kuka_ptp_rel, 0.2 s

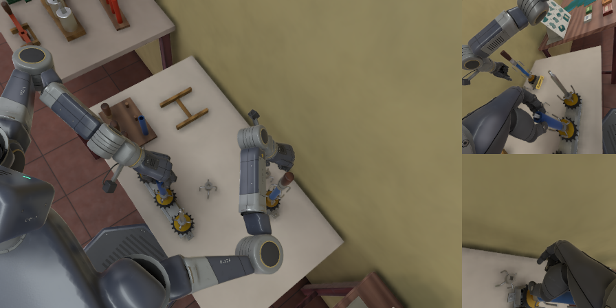R joints 31 66 -77 70 26 -91 77, 619 -256 935, -6 -6 -100, 72 -69 0, 24, tips 15 20 124, 15 74 125, 6 44 74, -10 40 66, -21 40 59. L joints 34 76 -98 126 53 -60 37, 320 -20 980, 0 -1 -100, -48 88 -1, 14, tips 15 -31 124, 24 -59 125, 6 -61 125, -11 -43 56, -22 -42 51. Torso joints 620. Base. Camera 148 -294 1946, 36 16 -92, 60 -79 10

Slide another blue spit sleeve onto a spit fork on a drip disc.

R: GRIP(24.4)
L: PTP_REL {A1 0.66, A2 -2.22, A3 -2.98, A4 -0.90, A5 -3.34, A6 1.45, A7 -0.32}
L: GRIP(0.1)
